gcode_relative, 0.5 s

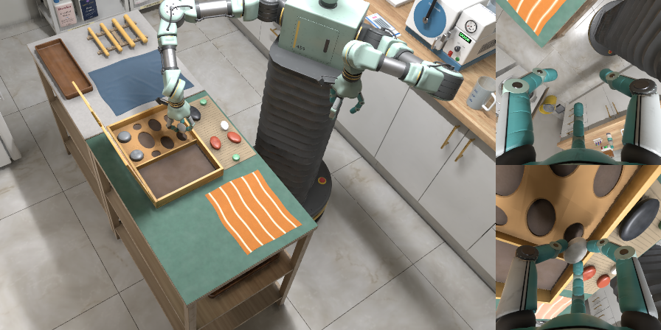R 436 -379 79, -11 6 -99, -86 50 13, 33, tips 0 -27 146, 20 11 145, -21 12 146. L 358 192 422, 0 0 -100, -64 -77 0, 73, tips 0 45 146, 39 -22 146, -39 -22 146. Base. Camera 1543 291 1604, -56 -19 -81, -42 90 9

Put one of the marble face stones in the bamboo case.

T1 G91 G1 X-2.9 Y0.6 Z-23.8 A-0.2 B0.6 C-2.2 S18.8
T2 G91 G1 X0.3 Y0.0 Z-0.1 A0.0 B0.0 C0.0 S73.7
